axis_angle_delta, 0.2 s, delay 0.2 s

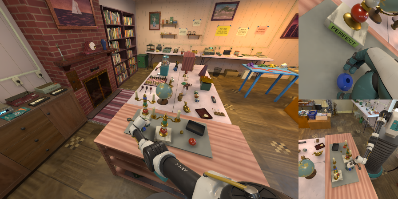R 637 -214 814, 0 0 -100, 75 -66 -1, 47, tips 14 15 124, 24 77 126, 6 77 125, -10 42 57, -22 41 52. Base. Camera 75 -36 1556, 75 -31 -58, -38 -93 0

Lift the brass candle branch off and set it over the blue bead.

position: 2.4 -2.2 7.5; rotation: -0.19 -0.68 -0.71 0.7; gripper: 4.9; thumb: 0.1 -0.1 0.0; index: 0.0 0.2 0.0; middle: 0.0 0.2 0.0; ring: 0.0 -0.1 0.7; little: 0.1 -0.1 0.4
base: 0.0 0.0 0.0
